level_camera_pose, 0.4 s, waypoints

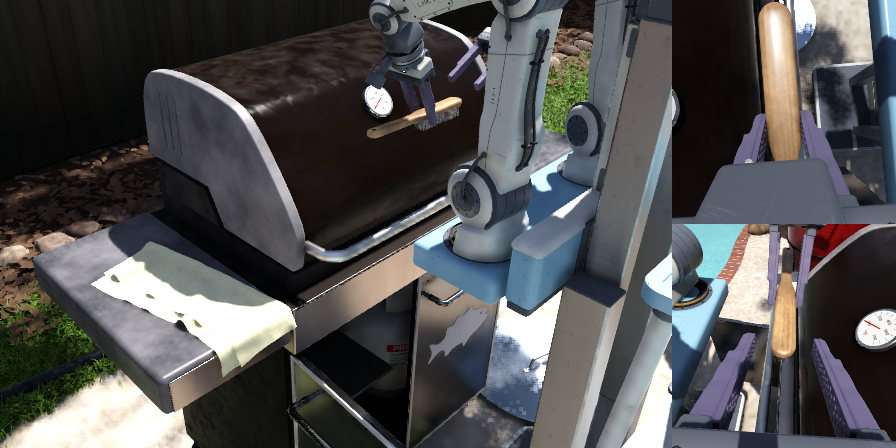R 265 462 1329, -64 45 -62, -69 0 72, 54. L 171 503 1239, 31 91 29, 70 -1 -71, 30. Camera 1673, 0 52 85, 100 0 0
R566615582436545438431500572054 L543626560531591529570499429030

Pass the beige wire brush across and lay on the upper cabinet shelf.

R552626569436546438430500572051 L543626560531590529570499429020
